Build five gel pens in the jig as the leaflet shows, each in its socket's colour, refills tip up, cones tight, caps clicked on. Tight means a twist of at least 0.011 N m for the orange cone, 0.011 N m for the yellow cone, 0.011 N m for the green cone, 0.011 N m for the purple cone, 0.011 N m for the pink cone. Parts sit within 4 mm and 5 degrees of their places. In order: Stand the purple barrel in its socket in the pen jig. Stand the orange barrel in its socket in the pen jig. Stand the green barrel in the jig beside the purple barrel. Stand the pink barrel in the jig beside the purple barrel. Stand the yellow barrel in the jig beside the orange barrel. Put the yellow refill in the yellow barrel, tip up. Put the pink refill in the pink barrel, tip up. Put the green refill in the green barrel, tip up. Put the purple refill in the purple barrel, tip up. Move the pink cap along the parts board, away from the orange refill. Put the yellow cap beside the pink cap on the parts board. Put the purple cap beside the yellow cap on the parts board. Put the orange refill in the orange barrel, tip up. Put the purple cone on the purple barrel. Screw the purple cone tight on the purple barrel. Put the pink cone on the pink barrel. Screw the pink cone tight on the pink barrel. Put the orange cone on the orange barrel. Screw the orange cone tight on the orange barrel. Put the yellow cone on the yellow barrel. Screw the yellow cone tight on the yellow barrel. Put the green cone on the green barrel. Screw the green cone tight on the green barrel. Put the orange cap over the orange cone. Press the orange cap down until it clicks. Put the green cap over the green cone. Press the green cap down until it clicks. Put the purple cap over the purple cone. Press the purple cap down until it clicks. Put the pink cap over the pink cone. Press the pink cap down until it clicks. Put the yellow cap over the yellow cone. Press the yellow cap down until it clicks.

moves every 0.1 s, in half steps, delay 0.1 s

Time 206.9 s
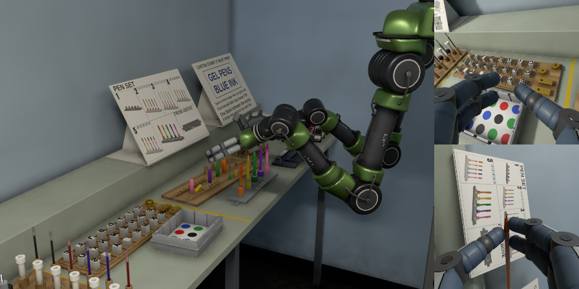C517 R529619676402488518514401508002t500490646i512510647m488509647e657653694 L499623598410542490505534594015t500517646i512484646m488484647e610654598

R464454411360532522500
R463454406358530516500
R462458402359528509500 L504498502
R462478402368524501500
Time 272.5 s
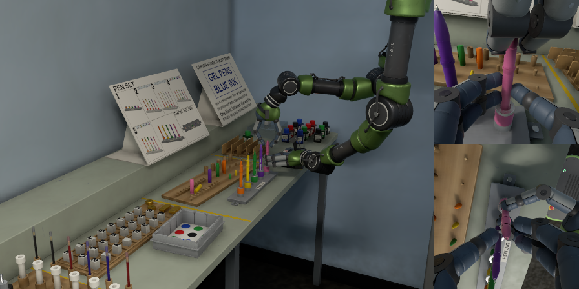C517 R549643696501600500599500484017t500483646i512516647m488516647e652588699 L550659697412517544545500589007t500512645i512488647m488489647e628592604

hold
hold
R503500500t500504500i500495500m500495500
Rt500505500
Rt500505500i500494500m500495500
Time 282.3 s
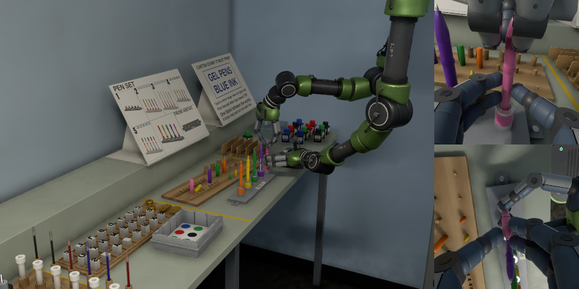C517 R548643696501600500588499452004t500489646i512511647m488509647e650587698 L550659697412517544545500589007t500512645i512489647m488489647e628592604

R503498500500504500500t500506497i500495498m500496498
R500498500499530499500t500512494i500491496m500493496
R499498501496562496500t500515492i500488495m500490495
R498498504490598493500t500514493i500489495
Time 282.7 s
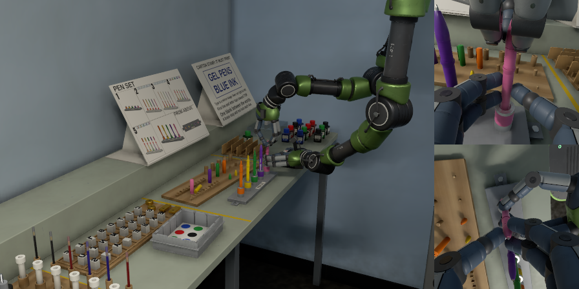C517 R548643696501600499583498445000t500491645i512509646m488503645e649587697 L550659697412517544545500589007t500512645i512489647m488489647e628592604

R498498507485624489500i500488495
R500498508479638489500
R501498510475642490500t500512495
R507498510471644494500
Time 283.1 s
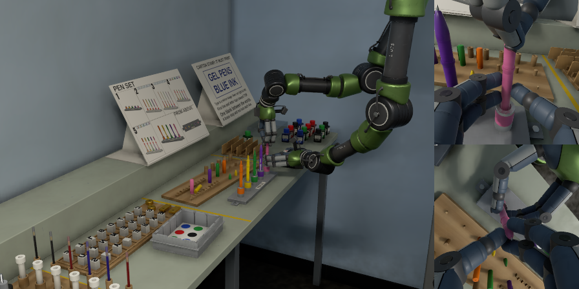C517 R548644697502599488529487405000t500492644i512509646m488500643e639583696 L550659697412517544545500590007t500512645i512488647m488489647e628592603

R509498510469644501500
R512498508470644509500
R514500506474642513500
R515500502480644513500i500486493
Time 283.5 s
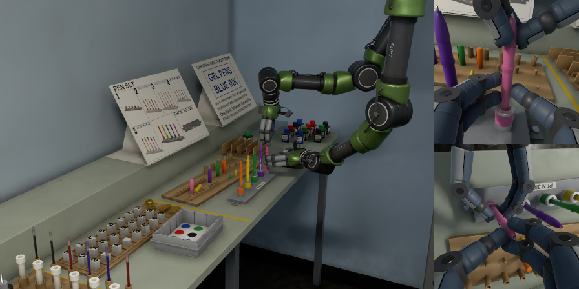C517 R548644698483595475451470418000t500493644i512509647m488501643e635582699 L550659697412517544545500589007t500512645i512488647m488489647e628592603

R516500499485644514500t500512494i500488494
R514498495493644510500 Lt500496499i500505498
R512498492497646506500t500508496i500491496m500498499
R507498490497646497500t500504499i500494498m500501501
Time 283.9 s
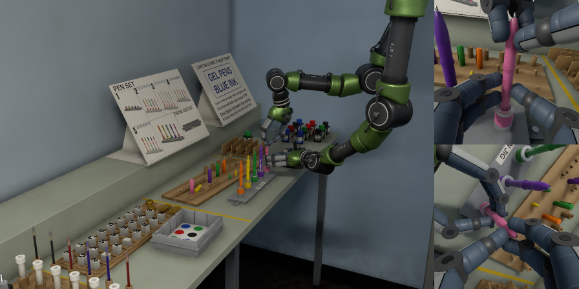C517 R550644699461592493410460483000t500494644i512510647m488501643e642585701 L550659697412517544545500589007t500512645i512488647m488489647e628592604

R506498489496646490500t500502499i500495498m500502501
R503498492491644484500
R500498492487644482500
R500496494478644482500t500505498i500494497m500499500 Li500503499
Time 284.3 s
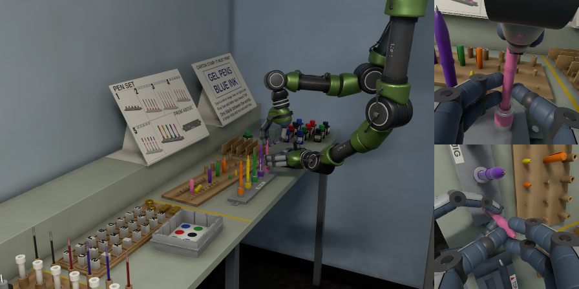C517 R551644698469593519421464549000t500493644i512510647m488503644e640584699 L550659697412517544545500589007t500513646i512489647m488489647e628592604

R499496496472642485500
R499496499468642492500t500507497i500493497m500498499
R499498499468642497500i500492497m500498499
R500498500469644504500
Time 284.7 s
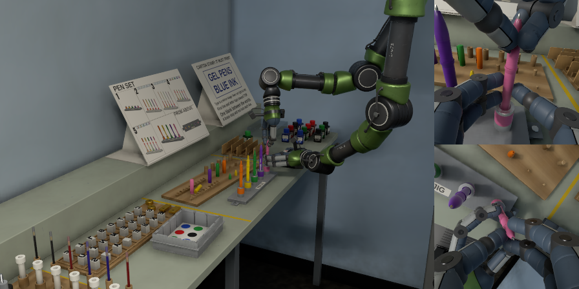C517 R550643697498598518492482598000t500493644i512510647m488502644e636582701 L550659697412517544545500589007t500513646i512490647m488489647e628592603

R500498500473644509500t500508496i500491496m500497499
R501498499480644510500
R503500497487642512500t500510495i500491496m500496498
R503500497493630510500
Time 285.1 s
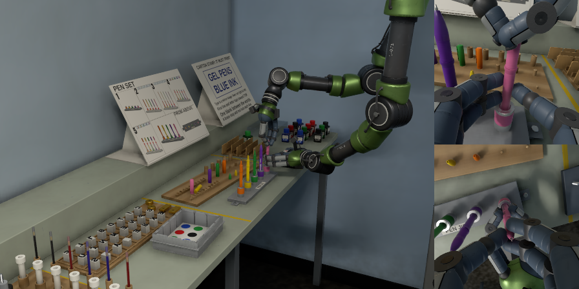C517 R549643696503600503569496573000t500493644i512508646m488502644e645586703 L550659697412517544545500589006t500513646i512490647m488489647e628592603

R504502496498608507500t500511495i500490496m500495498
R506502495500572503500
hold
hold
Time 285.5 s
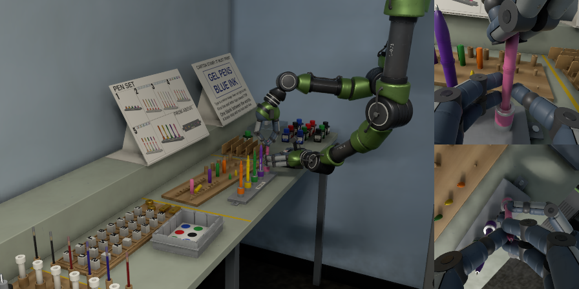C517 R548643696500600499597500523000t500493644i512504645m488501644e652588701 L550659697412517544545500589006t500513646i512489647m488489647e628592603

hold
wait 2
R510500496t500506497i500499499m500500499
Rt500497500i500507501m500509502
Rt500490502i500512502m500515503
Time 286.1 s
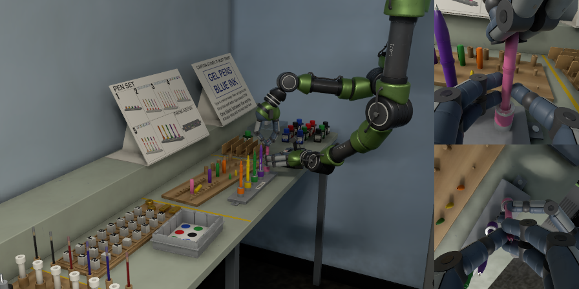C517 R548643696500600500598500520000t500493644i512503645m488501644e653588701 L550660697412517544545500589006t500512646i512489647m488489647e628592603

Rt500489502i500514503m500514503
Rt500490501i500516503
Rt500496501i500515503
Rt500499500i500505501
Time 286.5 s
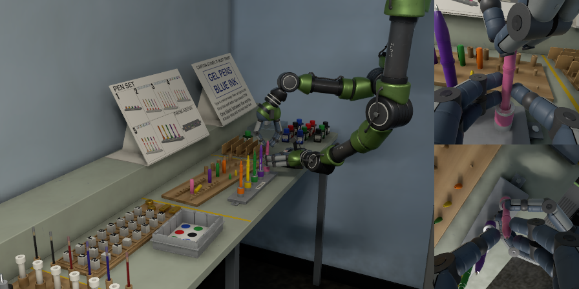C517 R549643696500600499598500520014t500483646i512514646m488515647e653588700 L550659697412517544545500589006t500512646i512489647m488489647e628592603

R501500501i500499500
R506502500500494500500
R509502498501484501500
R510502496501464501500
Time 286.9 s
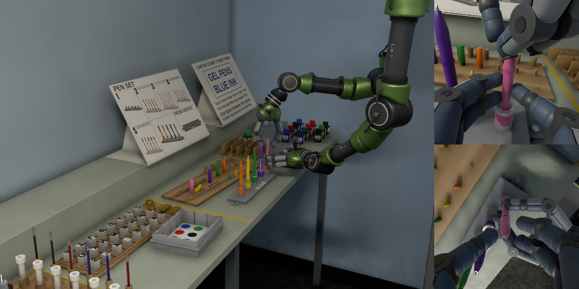C517 R550643696500600500598500521018t500482646i512518647m488516647e653588700 L550660697412517544545500589007t500512646i512489647m488489647e628592604

R509498498501440499500
R506498500502414496500i500499500
R504498502503396494500
R504498502507384493500
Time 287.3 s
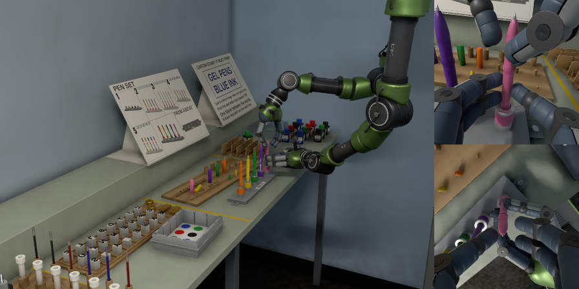C517 R551644695501600501591499542018t500482646i512517647m488516647e652588701 L550659697412517544545500589007t500512646i512489647m488489647e628592604

R504498502512380492500
R503498500516378491500
R503498500520380492500
R506498500524380497500
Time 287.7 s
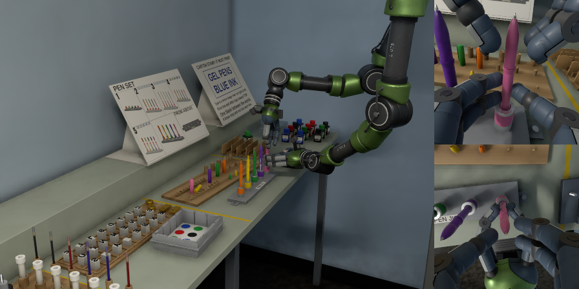C517 R551644696502600509537491592017t500482646i512517647m488516647e643585703 L550659697412517544545500589007t500512646i512489647m488489647e628592604

R506498500527384500500
R506500503524394502500
R504498502520412504500
R503500503511442503500
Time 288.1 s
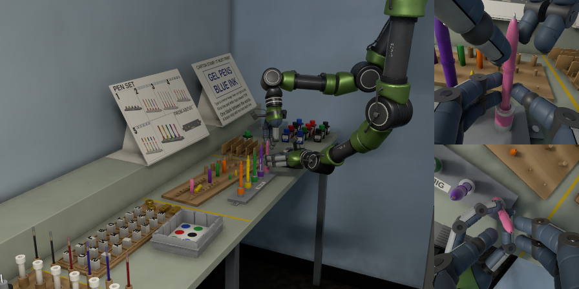C517 R552644696494598521478478595017t500482646i512517647m488516647e638583701 L550659697412517544545500589007t500512646i512489647m488489647e628592603

hold
hold
hold
hold
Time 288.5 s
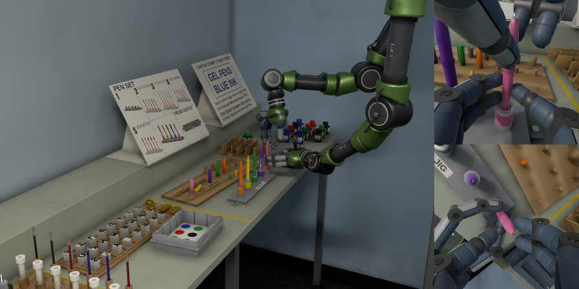C517 R552644697485596524449472581017t500482646i512517647m488516647e638583700 L550659697412517544545500589007t500512646i512489647m488489647e628592604

R499496501t500504500i500495500m500495500
R494494503t500505500m500494500
R493496504t500505500i500494500
Rt500505500i500494500m500494500
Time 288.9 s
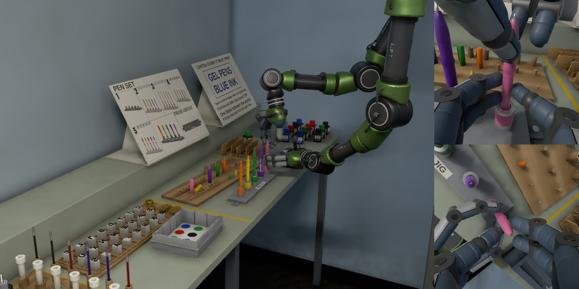C517 R551644697485596524449472581012t500485646i512514647m488513647e637582700 L550659697412517544545500589007t500512646i512489647m488489647e628592603

Rt500505500i500494500m500494500
Rt500501500i500494500m500494500
Rt500504498i500496498m500497498
R501498499500506500500t500509495i500492495m500494496
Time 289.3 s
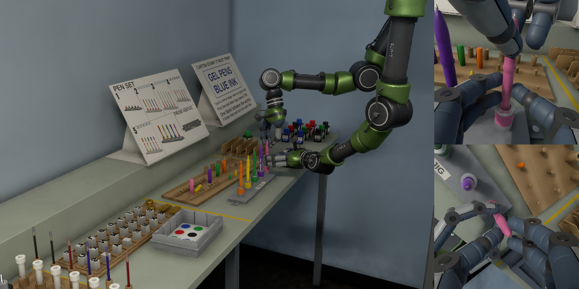C517 R550644697485596524450472582003t500488646i512509648m488506647e636582700 L550659697412517544545500589007t500512646i512489647m488489647e628592604

R503498497496528498500t500516492i500489493m500491494
R500496497490554495500i500488494 Lt500495498m500504499
R500496497482584495500i500486494
R497496497475604496500t500511495
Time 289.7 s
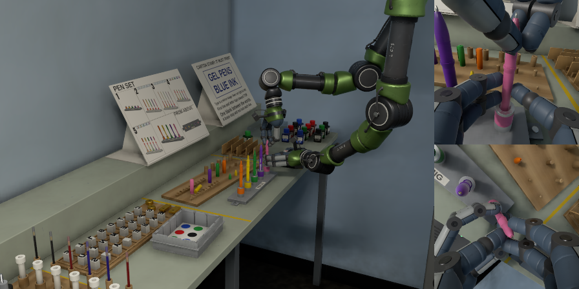C517 R550644697491597524465475590000t500492644i512510647m488500643e636582700 L550659697412517544545500589007t500512646i512489647m488489647e628592604

R500496497473616500500
R500496497474622505500
R500498497477624507500
R500498497480624510500
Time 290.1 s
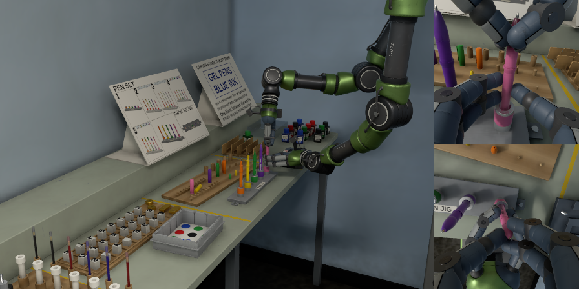C517 R550643697503599511530489595000t500492644i512509646m488500643e639583703 L550659697412517544545500589007t500512646i512489647m488488647e628592603

R499498496487624512500
R499498496491622511500
R499500496497610508500
R500500497498594507500
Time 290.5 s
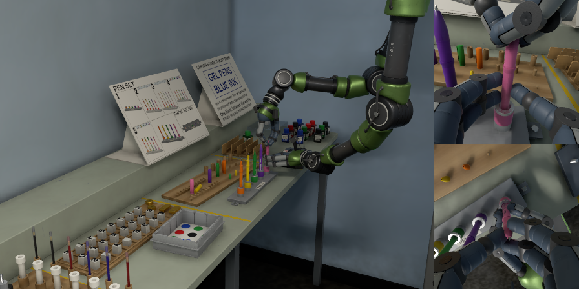C517 R549643696502600501585498552000t500492644i512509646m488500643e649587702 L550659697412517544545500589006t500512645i512489647m488488647e628592603

R501500499501560504500
hold
R504500496501510501500t500512494i500489495
hold
